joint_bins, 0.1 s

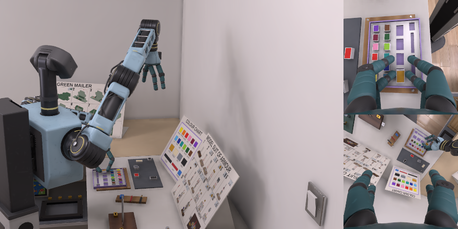R joints 142 -7 -125 32 -30 116 127, 473 -32 463, 0 0 -100, 0 100 0, 112, tips 19 -66 131, 19 66 131, -19 66 131, -19 -66 131. L joints 63 68 -79 115 104 -69 9, 373 176 34, -18 -47 -86, -87 49 -9, 25, tips 19 21 131, 19 -20 131, -19 -18 130, -19 17 130. Torso joints 643. Base. Camera -627 -1516 931, 60 73 -31, 78 -63 2

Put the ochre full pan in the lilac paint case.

128 128 128 128 128 128 128 255 128 128 128 128 128 128 128 128 128 128 128 128 128 128 128 128 128 127 128 62 128 128 128 128 128 128 128 126 129 128 129 129 128 128 128 128
